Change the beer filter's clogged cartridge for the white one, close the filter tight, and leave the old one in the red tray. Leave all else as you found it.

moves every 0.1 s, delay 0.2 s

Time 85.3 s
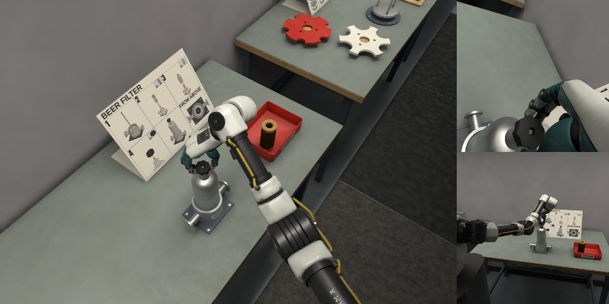C554 R481705386500600500401500487035t515521624i524571625m506571625r490541564l479539558e536682323

R500499498501527500500l500500498
R501499498500533500500t505545480r500500497l500500498
R500500498500534500500
R500500498500534500500m501477490r500501497l500501498
R500499498500534500500
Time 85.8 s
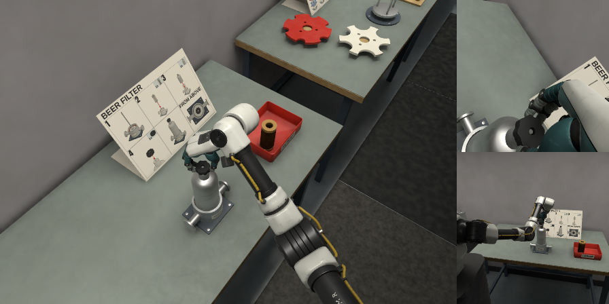C554 R482705386500600500402500520034t515521624i524571625m504570625r490541560l479540554e542692322

R500500498500534500500
R500500498501534500500i497476492r499501498l500501498
R500500498500533499500
R500500498500534499500
R500500498500535499500
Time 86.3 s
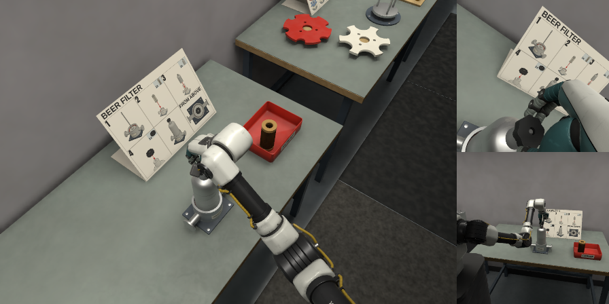C554 R482705386499600500433499574034t514521624i524571625m506571625r490542557l479541552e540702316

R500500498500534499500
R500500498500534499500t509544481r500501500
R500500498500535500500
R500500498500534500500
R500500498500534499500
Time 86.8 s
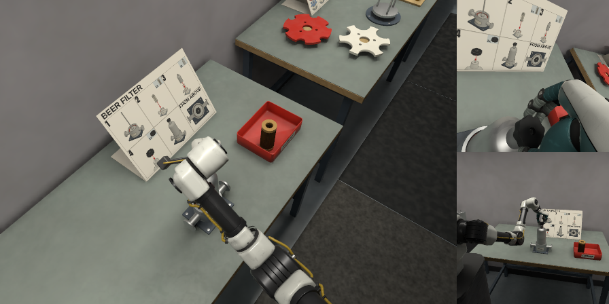C554 R481705386500600500490500599034t513521624i525570625m507571625r490542556l478542551e526702309

R500500498500535499500t510545480
R500500498500534499500
R501500498499534499500
R501500498499532500500t516544480
R502500497500521500500
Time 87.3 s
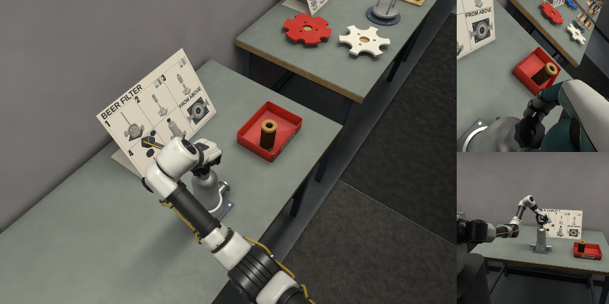C554 R481705386500600500551500586034t508522624i525570625m508572626r490543556l478542551e514691306

R502500497500509500500t521544480i495477492m497474489
hold
R501500498500500500500t523545480
hold
Rt524546479
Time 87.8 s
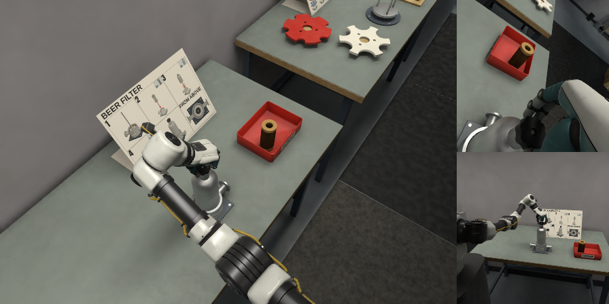C554 R481705386501600500574499568033t506522623i525569625m508572626r490543556l478542551e509680306

hold
hold
R501499498t516532490i497484495m498483494
Rt504508499i499496499m500496499
R501498498t499499500i500501500m500501500
R501496498t500497500i500504500m501504500
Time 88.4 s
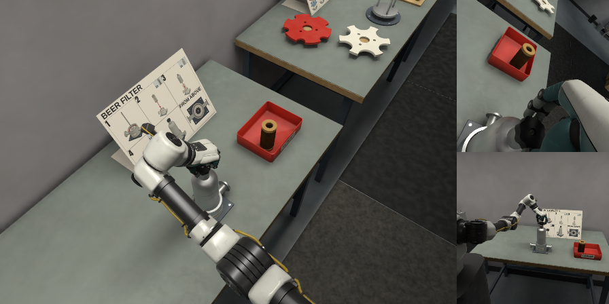C554 R481705386501600500572500569034t508521624i525570625m507572626r490543556l478542551e509681306

R500486498t502493500i500506500m500506500r500500501l500500501
R500474498500500501500t506482499i499519500m500518499r500500503l500499504
R501464498t506484500i499515500m499514500r500499504l500499503
R501457498t505491500m499508500r500498507l501498505
R501453498t503500501l500500503
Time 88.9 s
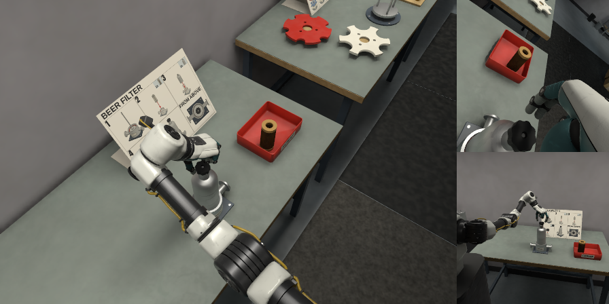C554 R481697386500600500573500568061t510508624i525583626m507585626r490543558l478541553e508677307

R500456498i499500500m500499500r500501503l500500503
R500472498r500500502l500500502
hold
R501501498
Rr500499501l501500501
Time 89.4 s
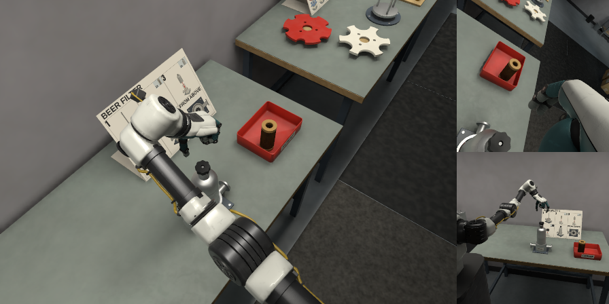C554 R481677386500600500573500568068t514505625i524588625m506588626r490541564l478540558e507659307

hold
hold
Rl500499501
hold
hold
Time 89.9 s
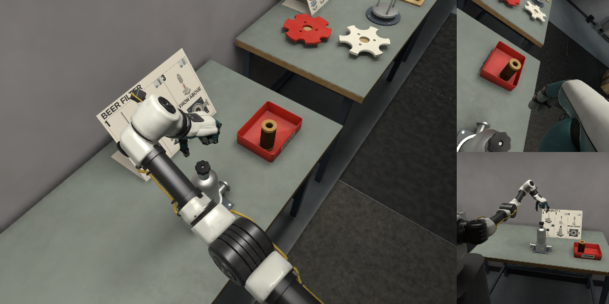C554 R481677386500600500573500568068t514505625i523588625m506588626r490540566l479540559e507659307

hold
hold
hold
hold
hold
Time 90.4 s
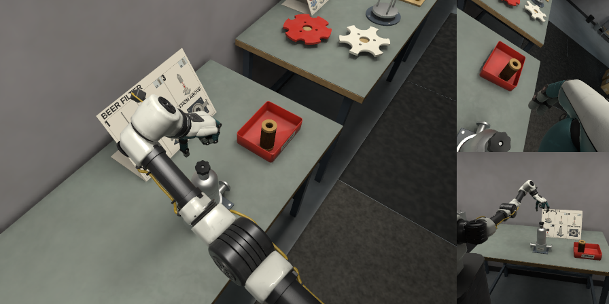C554 R481677386500600500573500568068t514505625i523588625m506588626r490540566l478539560e507659307

done
